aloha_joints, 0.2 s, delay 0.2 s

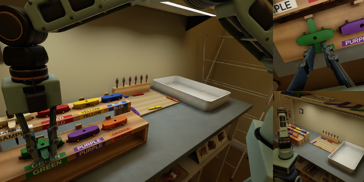R joints -33 51 1 62 0 67 54, 559 352 124, -1 0 -100, -35 -94 0, 24. Torso joints 385. Base. Camera 224 499 409, 46 -81 -36, -85 -52 7
[-0.577, 0.892, 0.016, 1.083, -0.008, 1.171, 0.950, 0.17, 0.385, 0.000, 0.000, 0.000]

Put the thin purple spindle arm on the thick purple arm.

[-0.571, 0.862, 0.016, 1.081, -0.007, 1.202, 0.944, 0.17, 0.385, 0.000, 0.000, 0.000]
